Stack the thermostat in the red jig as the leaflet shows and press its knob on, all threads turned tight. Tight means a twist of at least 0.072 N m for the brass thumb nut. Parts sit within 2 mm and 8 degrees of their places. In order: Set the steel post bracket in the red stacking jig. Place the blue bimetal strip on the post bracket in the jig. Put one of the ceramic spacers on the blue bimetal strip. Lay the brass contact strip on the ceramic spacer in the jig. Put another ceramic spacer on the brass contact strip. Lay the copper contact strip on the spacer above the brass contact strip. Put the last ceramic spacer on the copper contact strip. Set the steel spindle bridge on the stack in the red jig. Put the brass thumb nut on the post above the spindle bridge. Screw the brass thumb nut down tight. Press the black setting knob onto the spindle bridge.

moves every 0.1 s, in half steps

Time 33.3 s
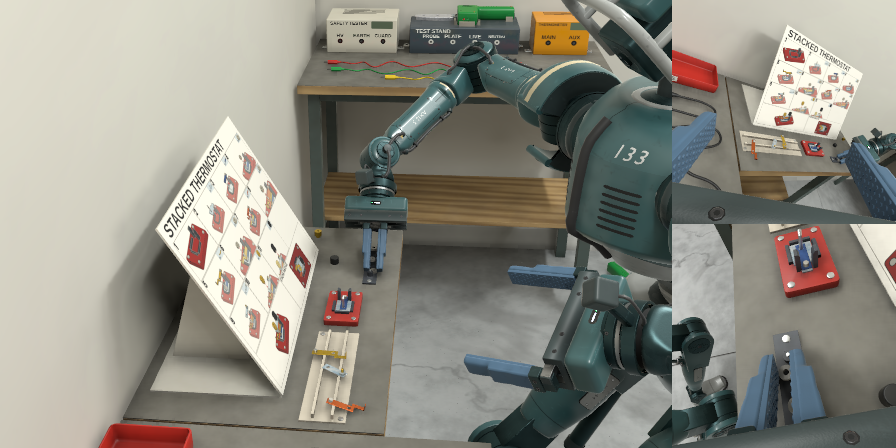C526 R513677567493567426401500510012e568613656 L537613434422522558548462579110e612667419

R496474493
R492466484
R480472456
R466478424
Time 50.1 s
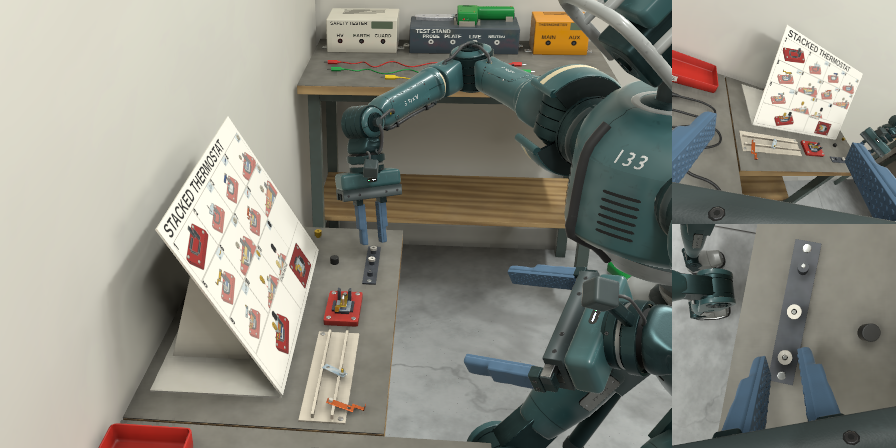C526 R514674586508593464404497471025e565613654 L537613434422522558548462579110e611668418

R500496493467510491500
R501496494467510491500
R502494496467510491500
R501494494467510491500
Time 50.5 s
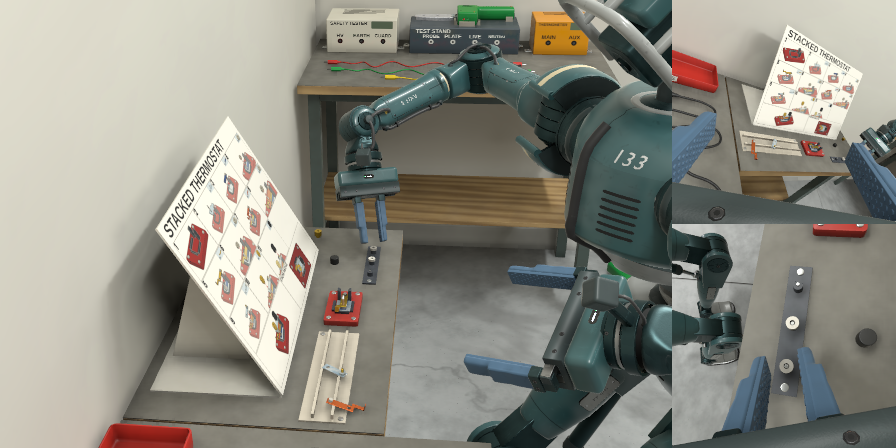C526 R514672585511581442402498478025e569614656 L537613434422522558548462579110e611668418

R501494494470510491500
R499494496473508492500
R501494497478506496500
R499498498485504496500
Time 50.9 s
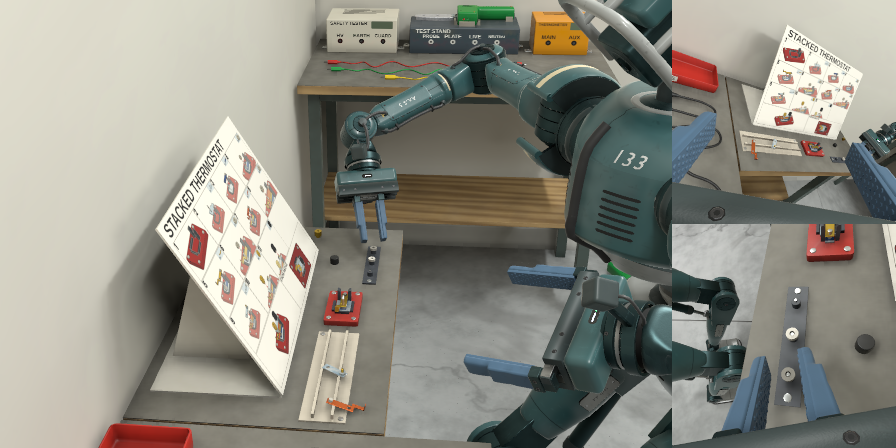C526 R514671584511568428401499484025e572615657 L537613434422522558548462579110e611668418

R500500500493502497500
R500500500
hold
hold
hold
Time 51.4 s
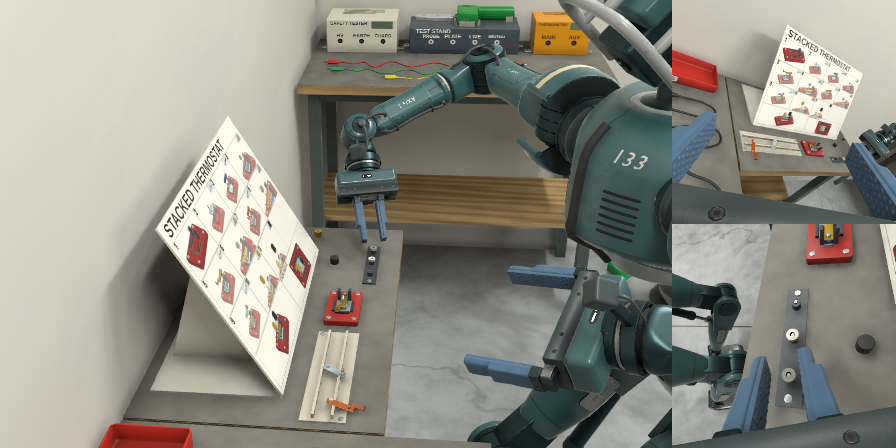C526 R514671584512567427401500484025e572615657 L537613434422522558548462579110e611668418

R499508498500500500493
R501514497
R501516497
R500512500
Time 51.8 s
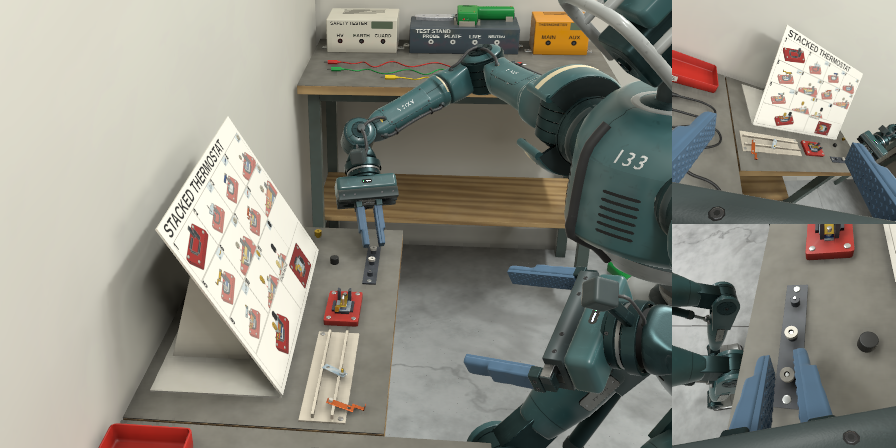C526 R514674584512567427401500484018e571615657 L537613434422522558548462579110e611668418

R500508500
hold
hold
R500500500500500500492
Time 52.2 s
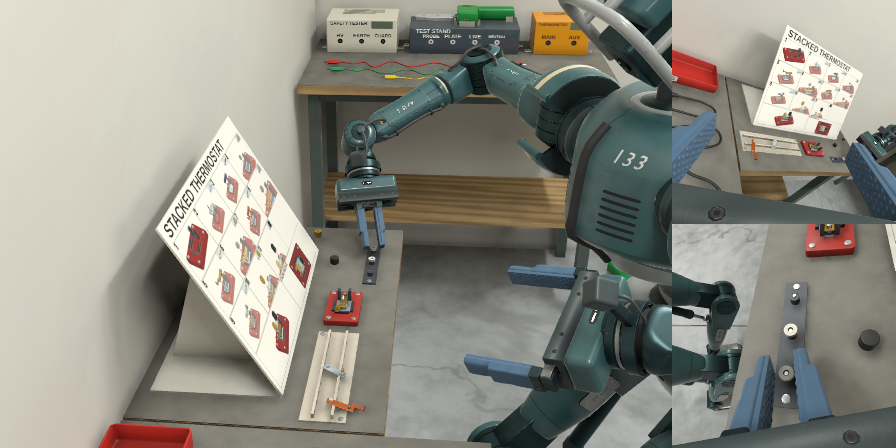C526 R514675584512567427401500484017e571615657 L537613434422522558548462579110e611668418

hold
hold
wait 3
R500494500
R499488498
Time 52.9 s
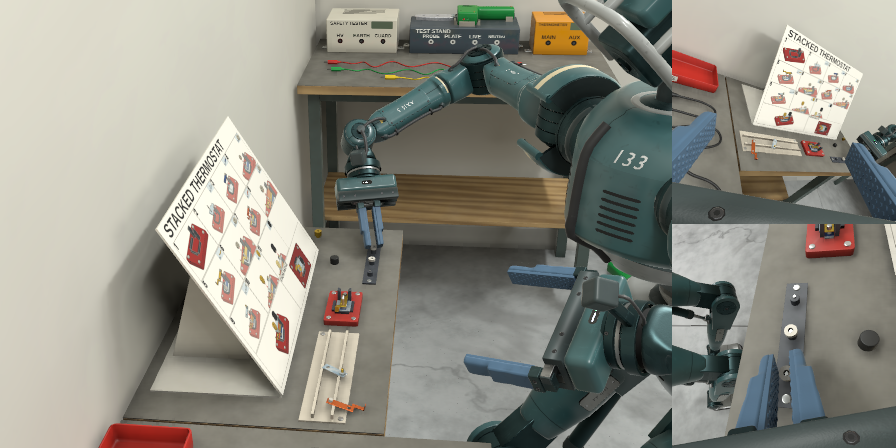C526 R514674584512567427401500484011e571615657 L537613434422522558548462579110e611668418

R494482484500504500500
R489480466500506500500
R478482435500510500500
R471486409500514500500e447488482
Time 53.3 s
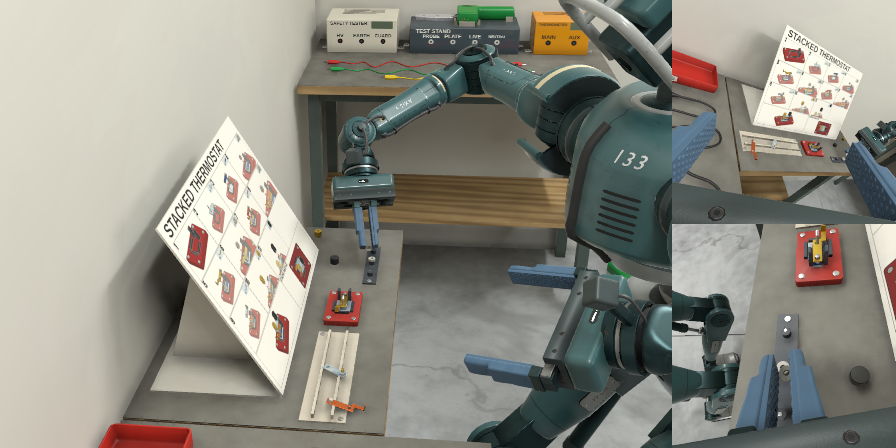C526 R510670573507567426400500490011e568614656 L537613434422522558548462579110e611668418

R467490397500518500500e437486474
R469490396498518501500e433482468 Le501498502
R468490394498518501500
R466488398501518502500
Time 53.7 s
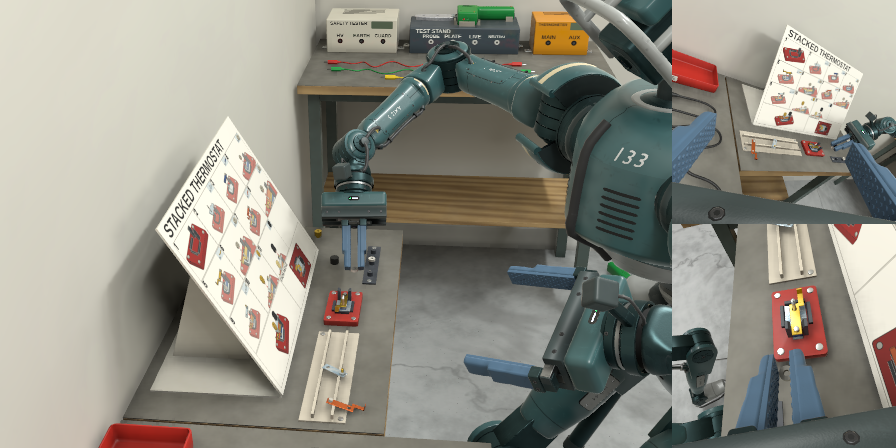C526 R504668551498567426400500503011e553611649 L537613434422522558548462579110e611667419

R472490411500516500500
R478490431498512501500
R486494461498508501500
R493498486
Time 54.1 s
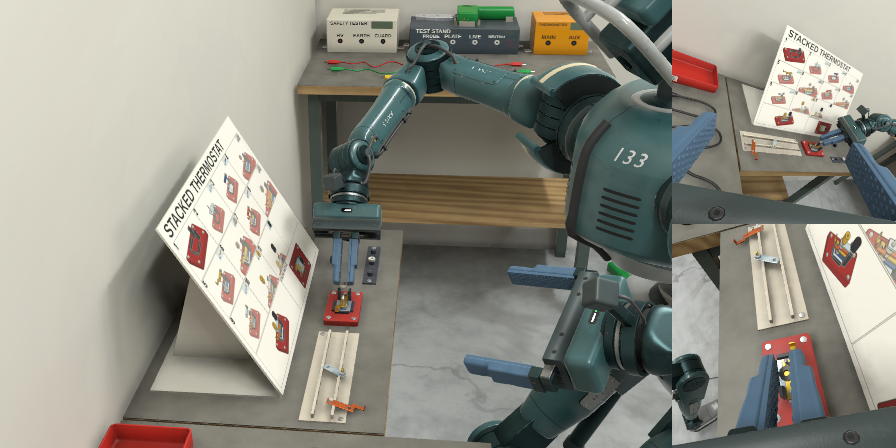C526 R500666539492567426401500510011e542608641 L537613434422522558548462579110e611667419

R498500497
hold
hold
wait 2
R500502493
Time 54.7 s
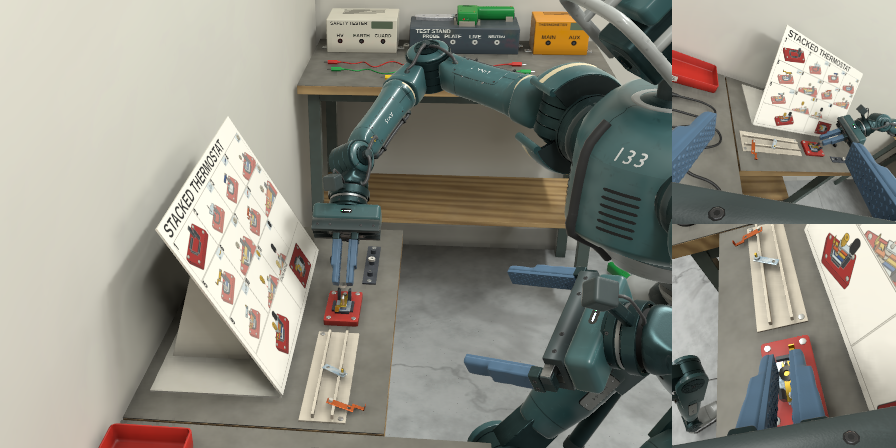C526 R500666538492567426401500511011e542608640 L537613434422522558548462579110e611667419

R499504484
R501506483
R499506488
R500506493
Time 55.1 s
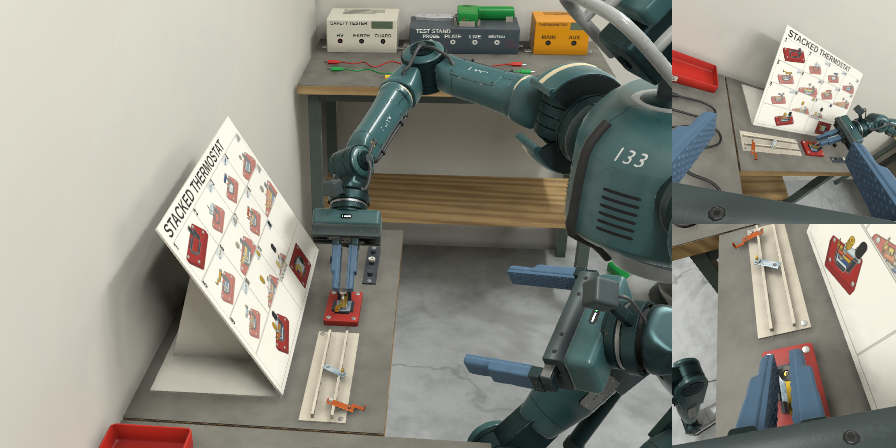C526 R499667535492567426401500510011e540608638 L537613434422522558548462579110e611667419

R501508497
R500508500
R498510501
R500512500
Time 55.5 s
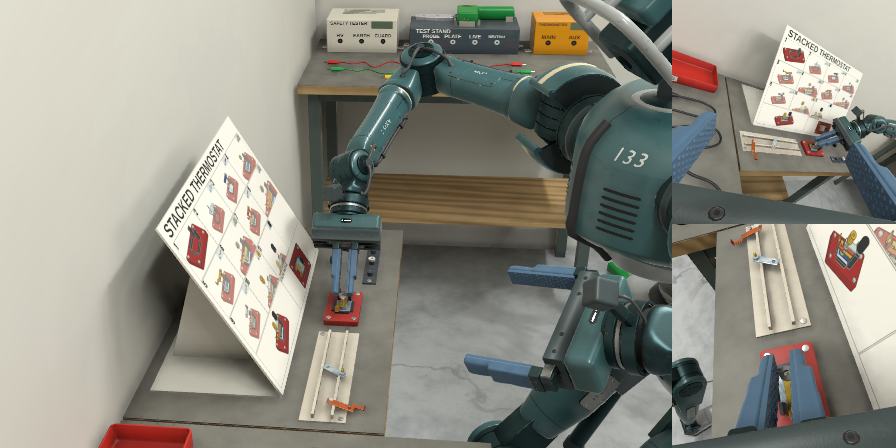C526 R499669535492567426401500510011e539608638 L537613434422522558548462579110e611667419

R500514500
R500514500
R500514500
R500510500
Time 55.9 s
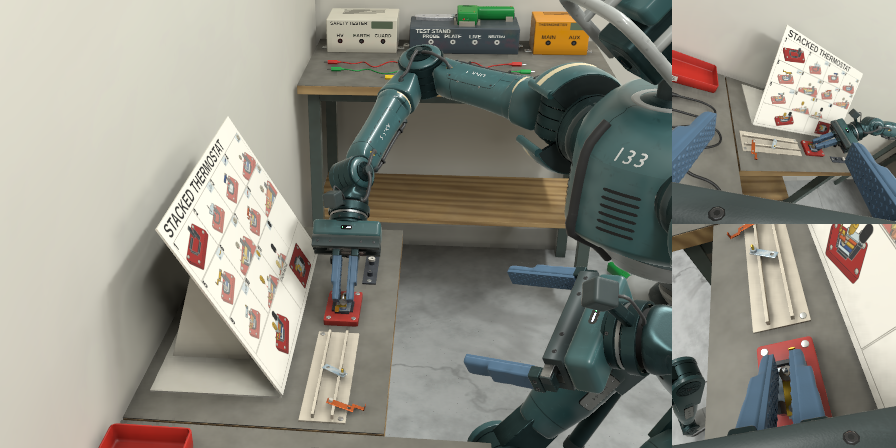C526 R499672535492567426401500511011e539609637 L537613434422522558548462579110e611667419

hold
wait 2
R500500500502500499505
hold
hold
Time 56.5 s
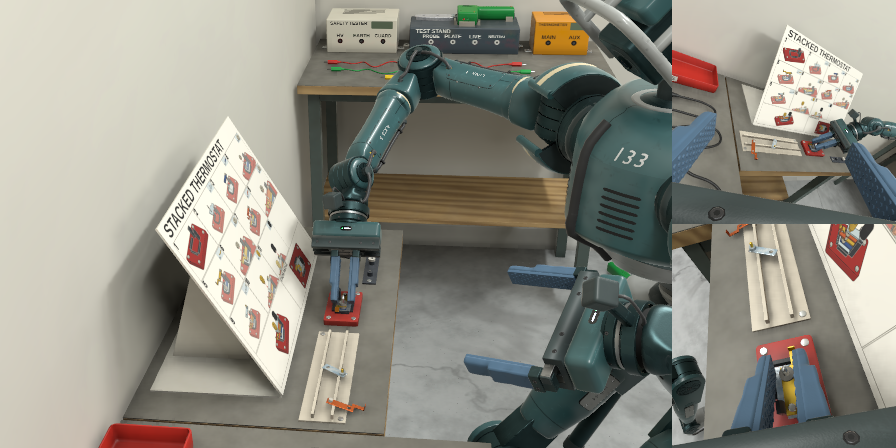C526 R499673535492567426401500511016e538609637 L537613434422522558548462579110e611667419

hold
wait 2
R500482500
R501468497501498502500
R501472483503488505500e488482486
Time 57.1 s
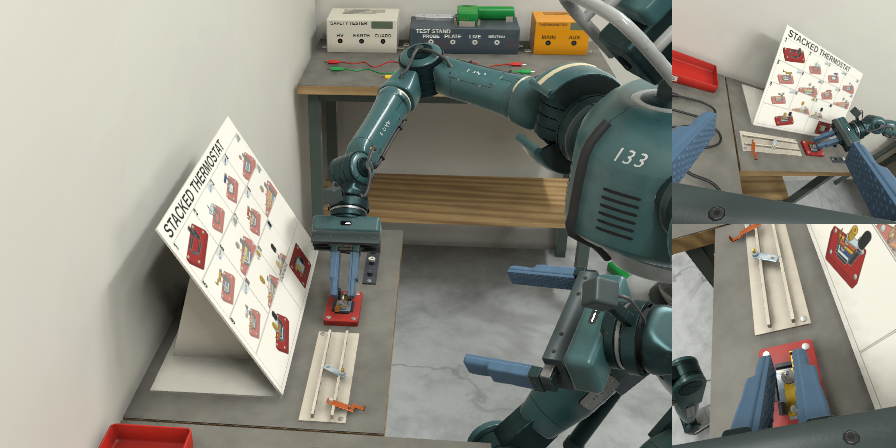C526 R499669535492567426400500510016e539608637 L537613434422522558548462579110e611667419

R502486467506478506500
R503496455510472508500
R504502449513468508503
R503506447513466508500
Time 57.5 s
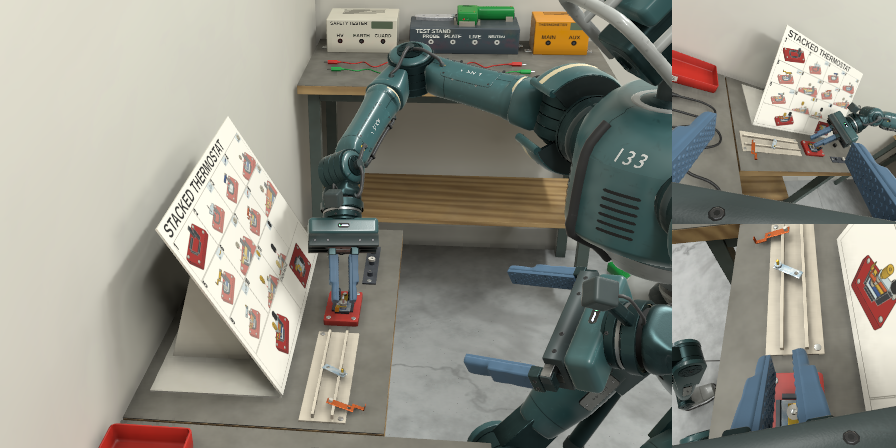C526 R500668526503572431401494490016e531606628 L537613434422522558548462579110e611668419

R503506450511466509500
R503506450512466511500
R503506450512466511500
R502506448511466509500
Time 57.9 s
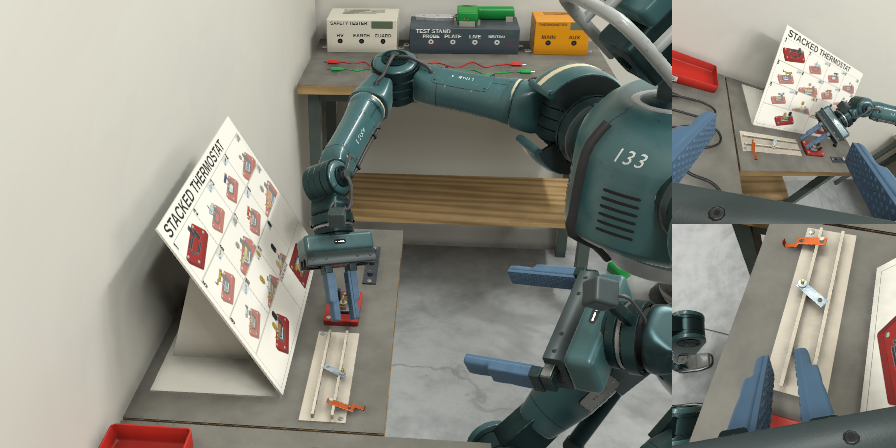C526 R501669515514579440407489464019e523606614 L537613434422522558548462579110e611667419

R503504450511466509500
R503504450512466511500
R501506451514466510500
R501506451513468508503e485492419
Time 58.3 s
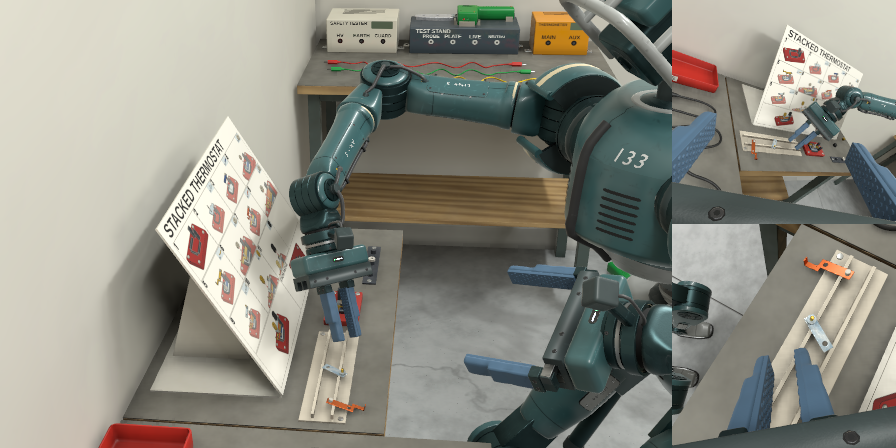C526 R501670505522585452420487441019e518606598 L537613434422522558548462579110e611668419

R501506451511466509500
R501504451512466511500
R499504452512466511500
R499504452511466509500
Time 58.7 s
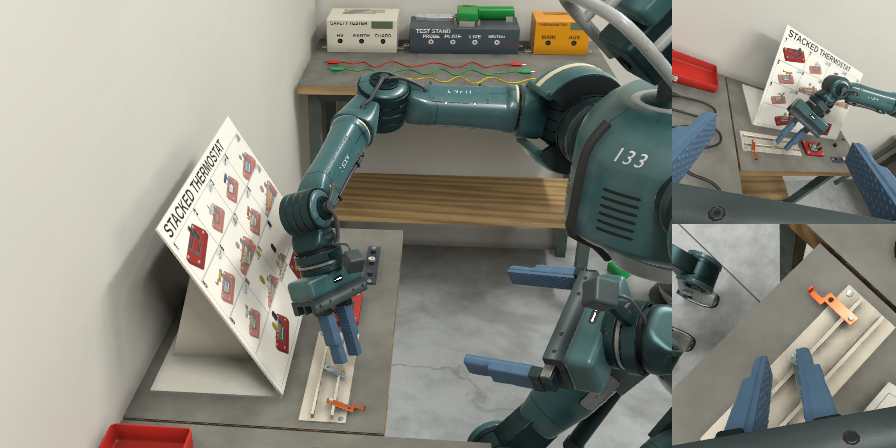C526 R502671494527590466439489422022e516605580 L537613434422522558548462579110e611667419

R499506452511468509500
R500504450512468511500
R498504451512466511500
R498504453511466509500
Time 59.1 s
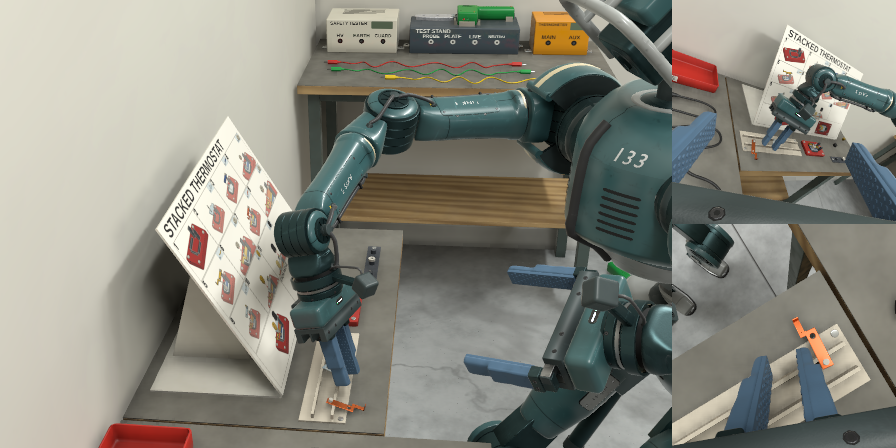C526 R501672484527595481461493408022e519607561 L537613434422522558548462579110e611667419

R498504458511470509500
R499502467508478509500
R500502478506486506500
R498502489
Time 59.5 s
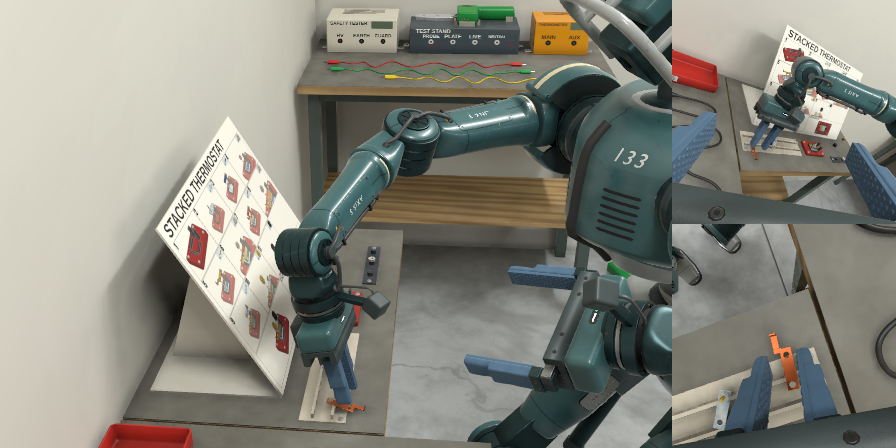C526 R501673477524597492478497402022e525609546 L537613434422522558548462579110e611667419

R498502497500498500500
hold
hold
hold
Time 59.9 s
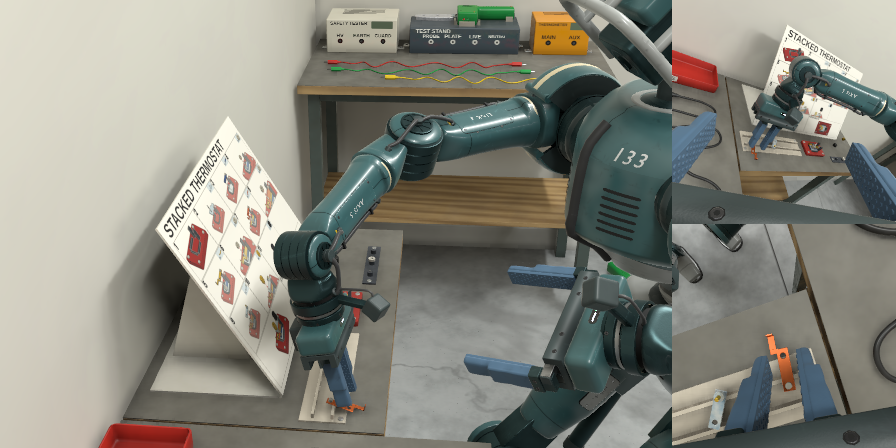C526 R501673476524597492479497402022e526610545 L537613434422522558548462579110e611667419

R503510501500500500494
R503518501499498498493
R503520501
R503516501
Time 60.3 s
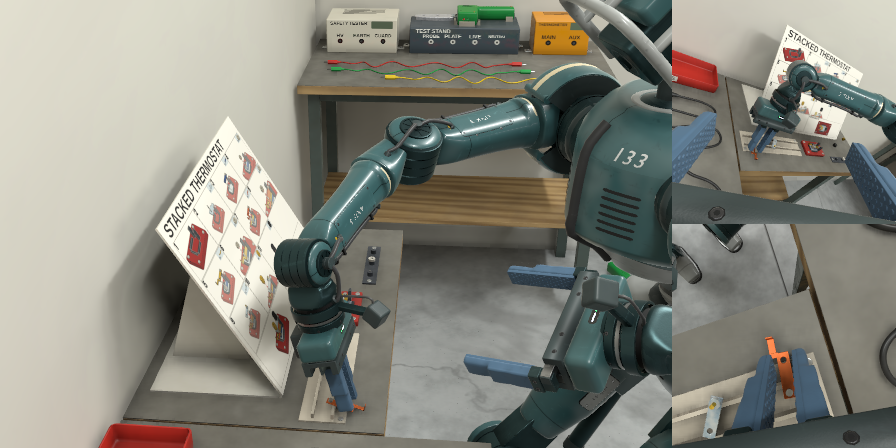C526 R502676476525596492480497402015e526611545 L537613434422522558548462579110e611667419

R501510502
hold
hold
R500500500500500500494
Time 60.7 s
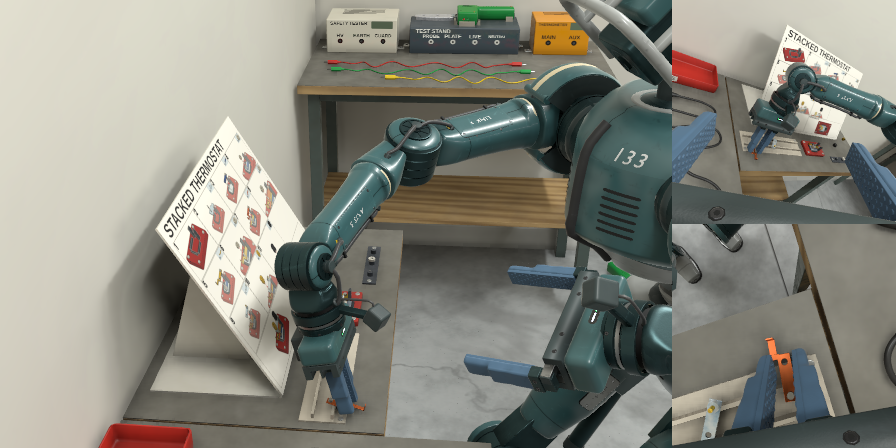C526 R502677476525596492480497402015e525612545 L537613434422522558548462579110e611667419

hold
hold
hold
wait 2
R500482500
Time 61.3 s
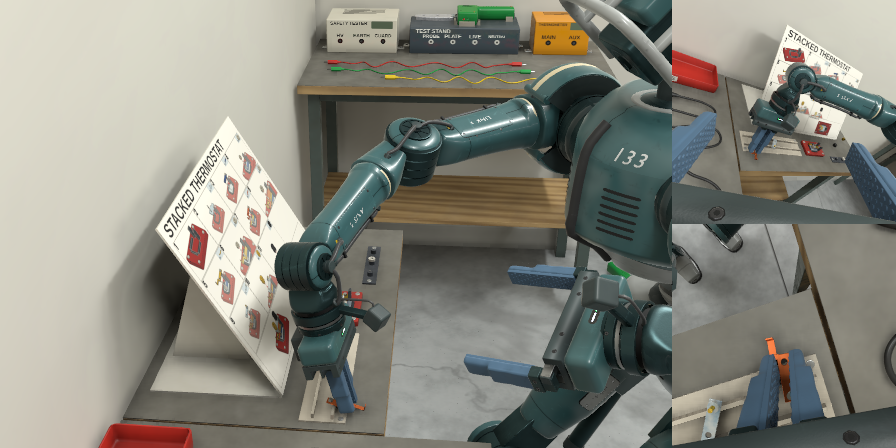C526 R502677476525596492480497402011e525612545 L537613434422522558548462579110e611667419

R500466500499502498500
R499466513499510498500
R502476528498518497500
R500484543497528495500
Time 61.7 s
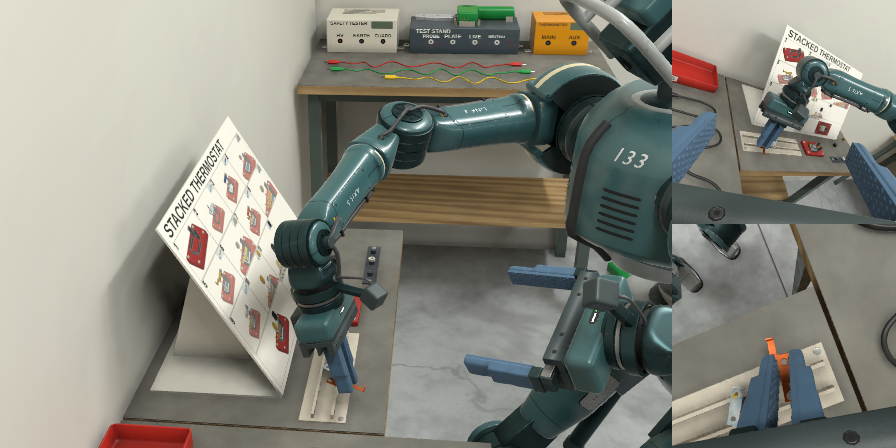C526 R502671480526596488471496404011e523608551 L537613434422522558548462579110e611667419

R501492552494536494500
R502496557494538494500e475474593
R500498558494538494500
R500496558494538494500
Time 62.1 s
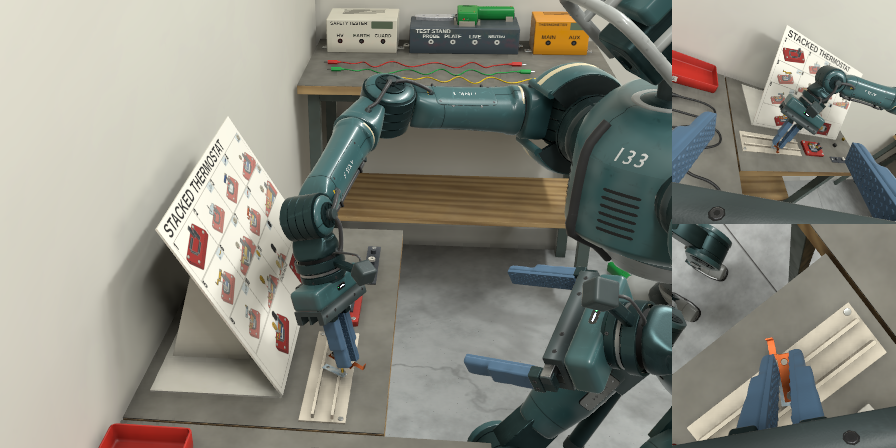C526 R502670492524594477445493417011e517603571 L537613434422522558548462579110e611667419

R500496558496538493500
R499496556496538493500
R499498556495538496500
R498498559495536496500
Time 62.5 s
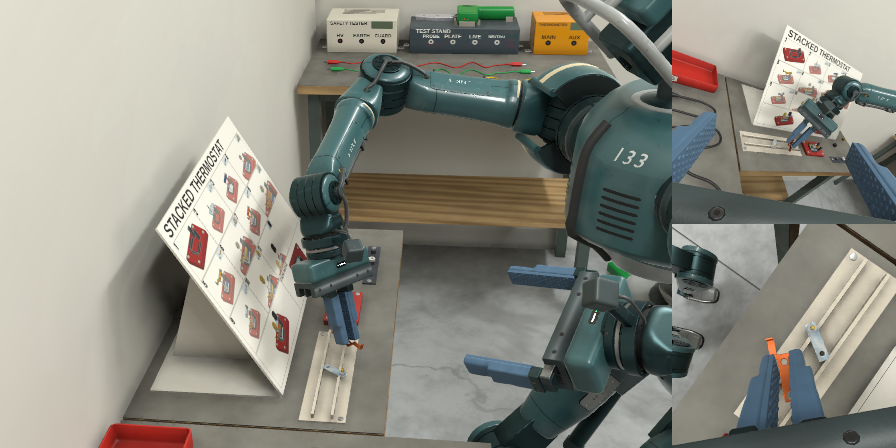C526 R502669505519592467423493436011e517600589 L537613434422522558548462579110e611667419

R498496559494536494500
R498496559496538493500
R500496558496538493500e521482568
R498498559494536494500
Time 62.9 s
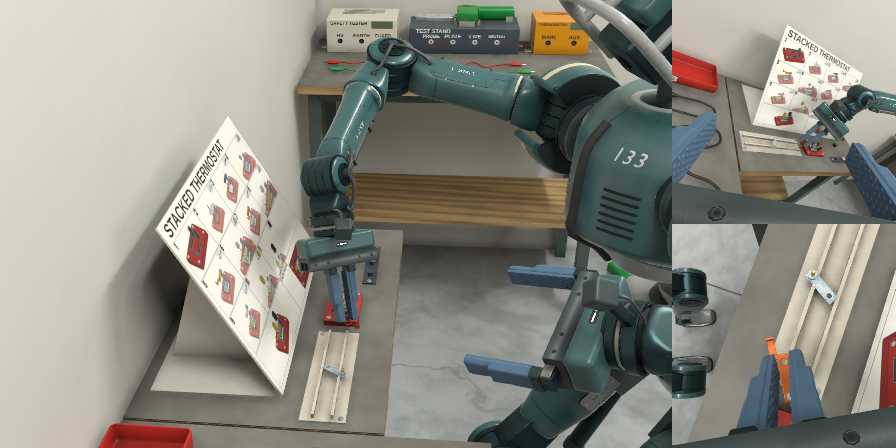C526 R501668517513590459408495460011e521597605 L537613434422522558548462579110e611667419

R497496557494536494500
R498498559497538495500
R498496559497538495500
R498498559494538494500
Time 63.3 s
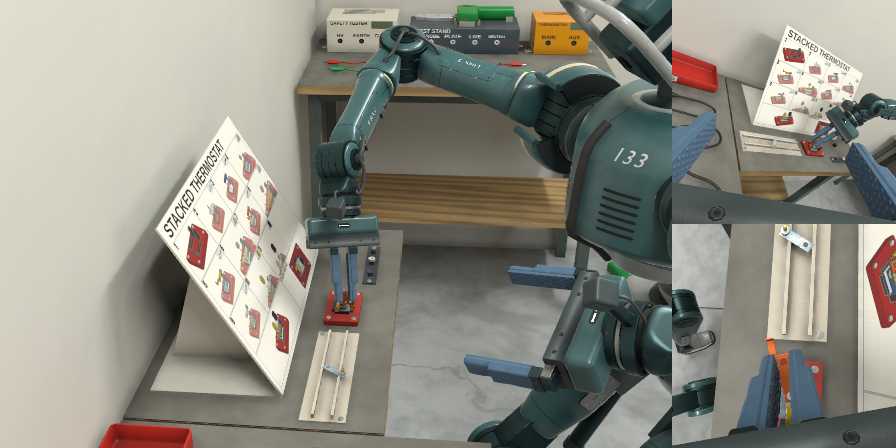C526 R501667530503588453401497488011e527595619 L537613434422522558548462579110e611667419

R497498557494536494500
R497498550497532495500
R498498540498524497500
R498498523499514498500e517512525
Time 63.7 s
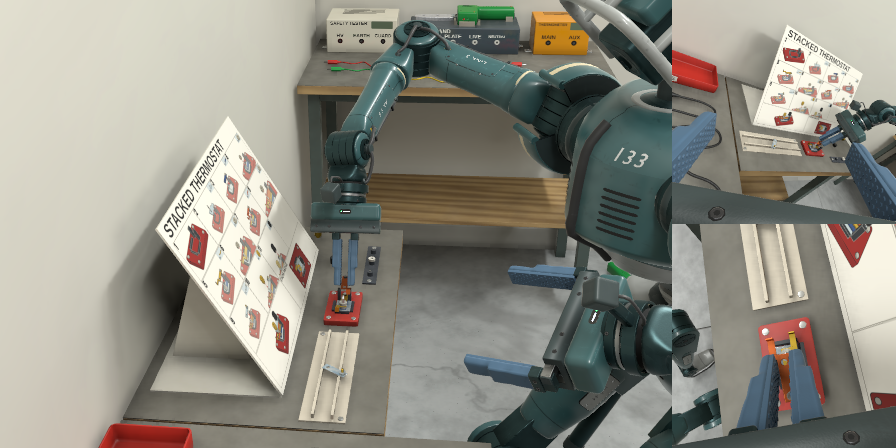C526 R500667540495587450400500509011e534596630 L537613434422522558548462579110e611667419

Re507514514
R499500503
R498500501500500500500
hold
hold
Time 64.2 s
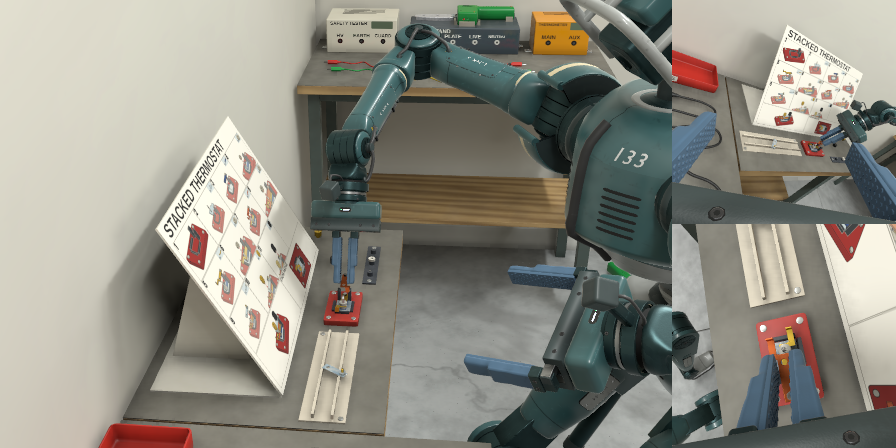C526 R500667540495587450401500510011e535598632 L537613434422522558548462579110e611667419

hold
R500502493
R500504486
R499508484
R498508489
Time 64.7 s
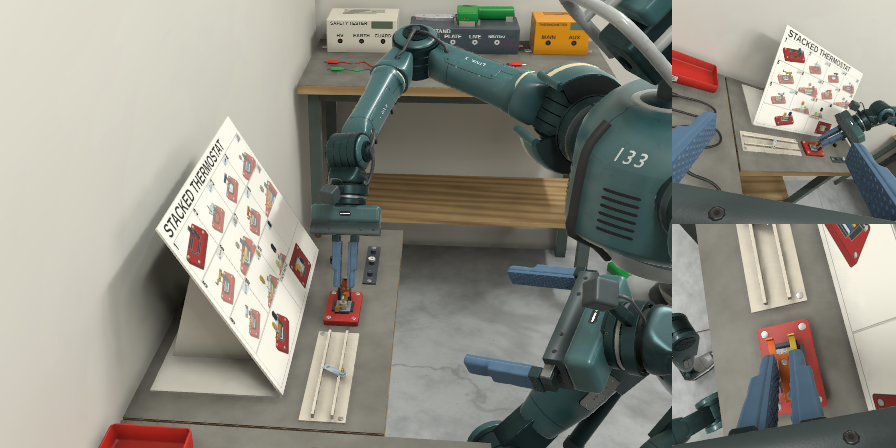C526 R500668538495587450401500510011e534598630 L537613434422522558548462579110e611667419

R498508494
R499508498
R500510500
R500510500
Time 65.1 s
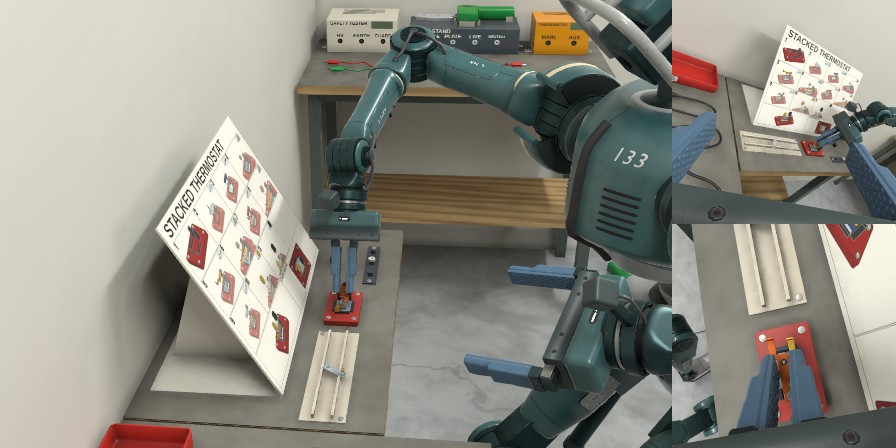C526 R500670537495587450401500510011e533598629 L537613434422522558548462579110e611667419

R500510500
R500510500
R500510500
R500510500
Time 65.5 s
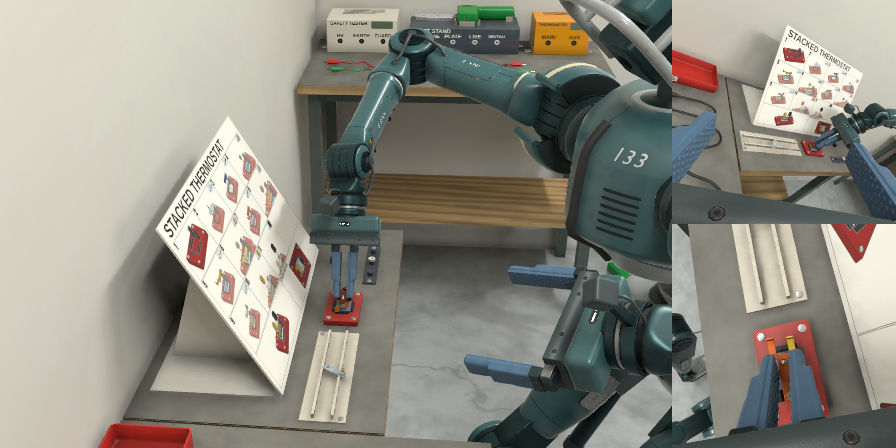C526 R500672537495587450401500510011e533599629 L537613434422522558548462579110e611667419

R501508502
hold
R500502500
hold
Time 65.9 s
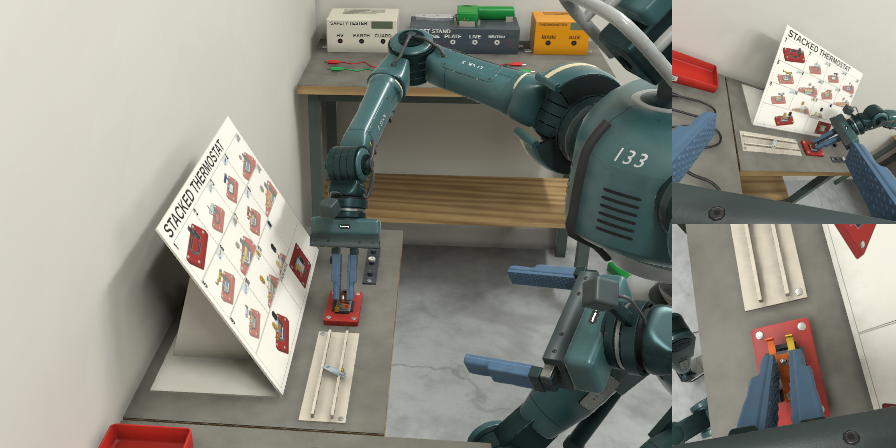C526 R500673537495587450401500510011e532600629 L537613434422522558548462579110e611667419

hold
hold
R500500500500500500504
hold
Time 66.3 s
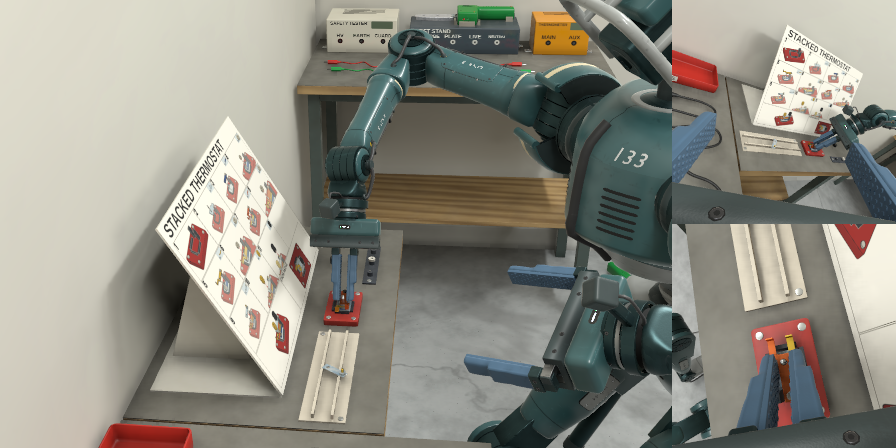C526 R500673537495587450401500510014e532600628 L537613434422522558548462579110e611667419

hold
hold
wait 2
R500484500
R502472503498500501503
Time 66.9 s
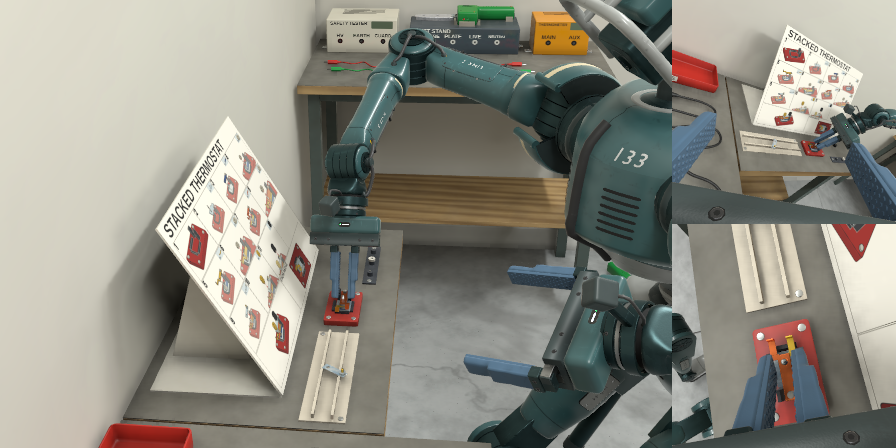C526 R500671537495587450401500510015e533599629 L537613434422522558548462579110e611667419

R509474525497500502500
R519488550494500502503
R524500573491500501500
R528508582488500501503
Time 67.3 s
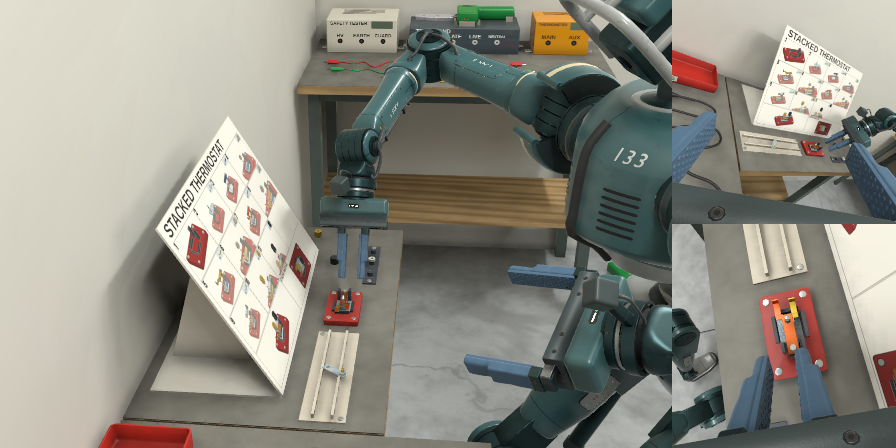C526 R504669549494584446401499510023e542602639 L537613434422522558548462579110e611667419

R530510585488500501500
R532510587488500501500
R531510583490500499500
R527508573490500499503
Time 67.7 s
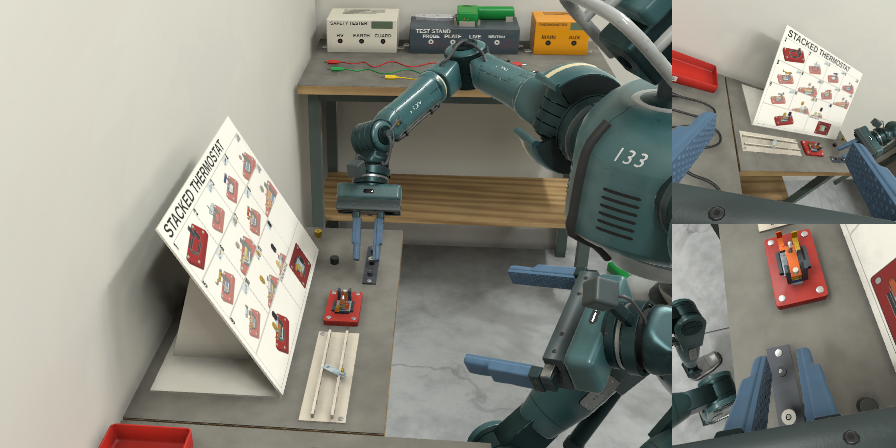C526 R510671567493579439401499511026e562611653 L537613434422522558548462579110e611667419

R519506554493500500500
R512504536496500501500
R505502518
hold
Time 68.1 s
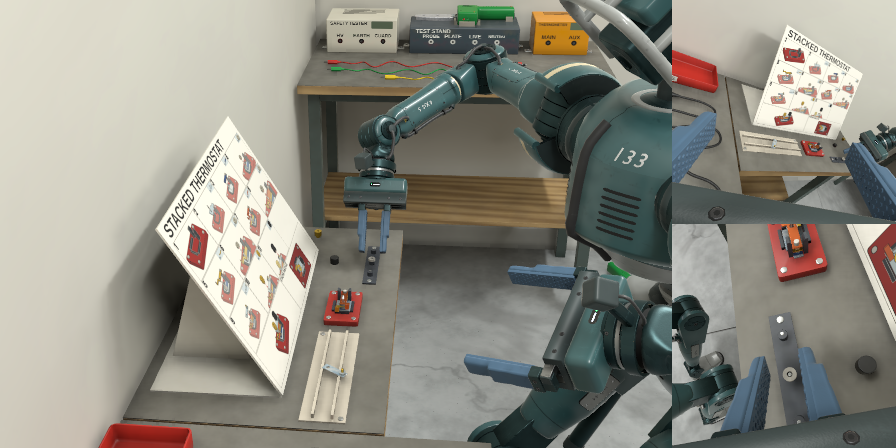C526 R513671574493577436401499511026e573615657 L537613434422522558548462579110e611667419

hold
hold
R499510498500500500492
R499518498
R499518498
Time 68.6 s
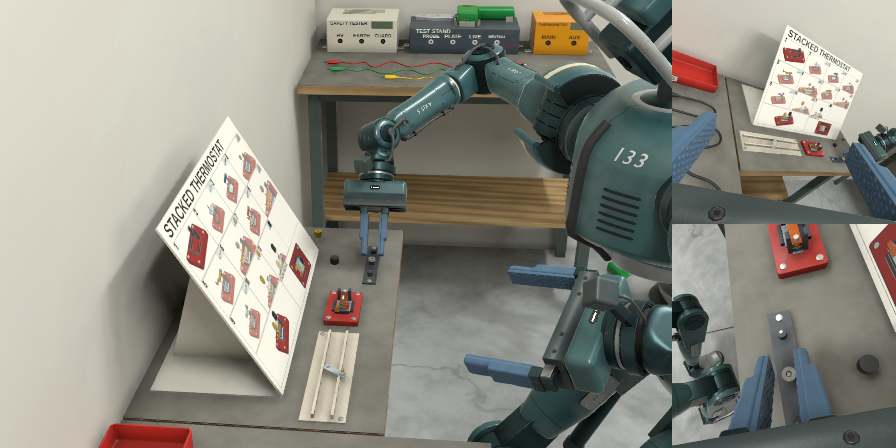C526 R512673573493577436401499511018e572615657 L537613434422522558548462579110e611667419

R497512499
R500508500
hold
hold
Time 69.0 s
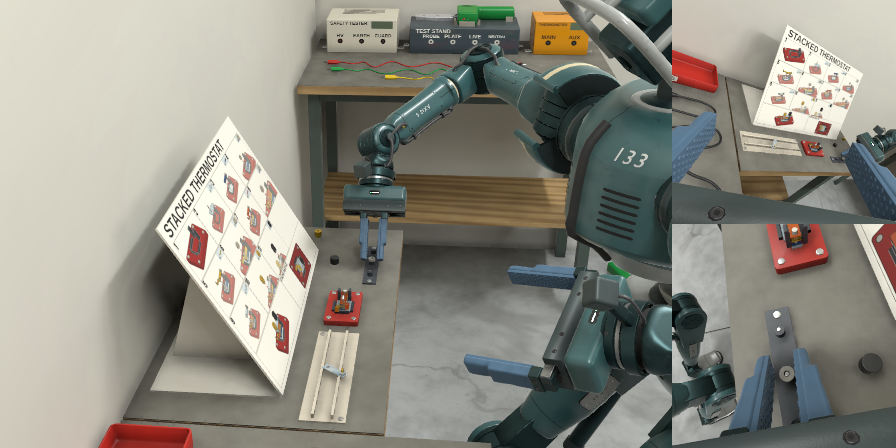C526 R512675573493577436401499511018e571614657 L537613434422522558548462579110e611667419

R500500500499500498492
hold
hold
hold
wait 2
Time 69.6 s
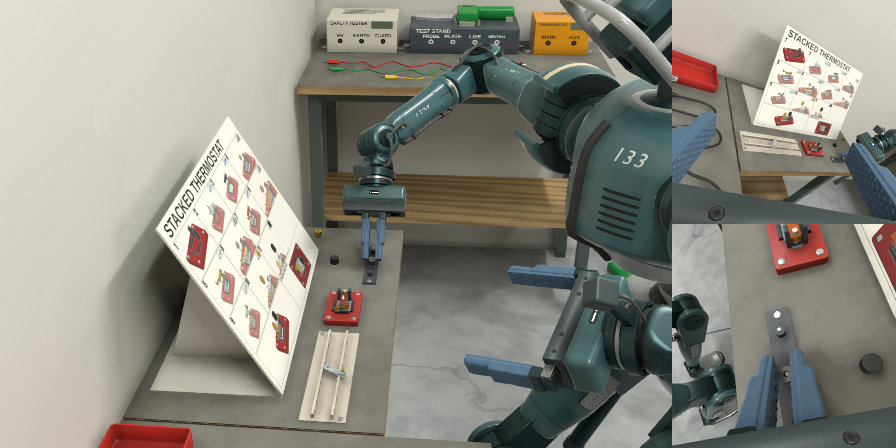C526 R512675573493576436401500511012e571614657 L537613434422522558548462579110e611667419

R498494501
R499488498
R496482491
R492480477
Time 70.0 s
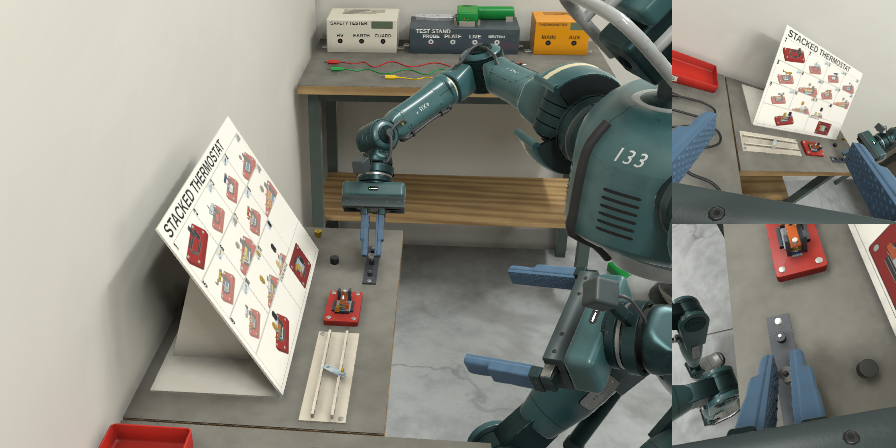C526 R512672572493576436401500511012e571614656 L537613434422522558548462579110e611667419

R482482452
R475488430
R472490418
R470488415
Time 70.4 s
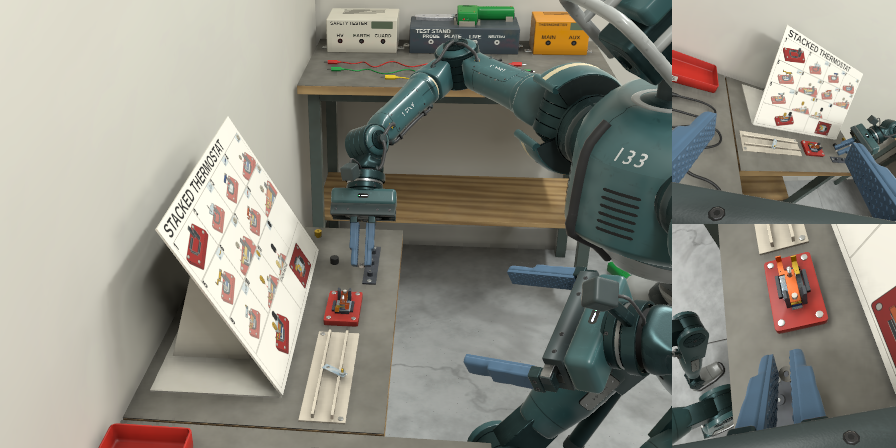C526 R506670557494577436401501510012e557610651 L537613434422522558548462579110e611667419

R470486415501500502500e417470444
R471488416e425470442
R473490431e442474449
R481492450e459484460
